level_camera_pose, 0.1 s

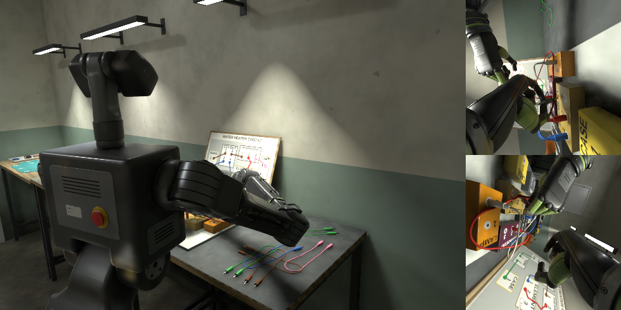R -47 401 1237, 8 43 90, -99 -10 13, 12, tips 17 28 107, 17 66 107, 7 43 74, -10 41 67, -21 39 60. L -169 478 1206, -2 62 79, -98 13 -12, 0, tips 16 -35 106, 20 -56 108, 7 -45 63, -10 -43 56, -22 -42 51. Base. Camera 564, -1 21 98, 100 4 0
R488600559508543590401490513012t500500500i500500500m500500500r500500500l500500500 L458620551498562579402513488000t500500500i500500500m500500500r500500500l500500500 B500500500

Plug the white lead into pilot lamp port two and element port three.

Rt500499500r500500499 L457622552499562579402513488000t502490495i501509495r500500499
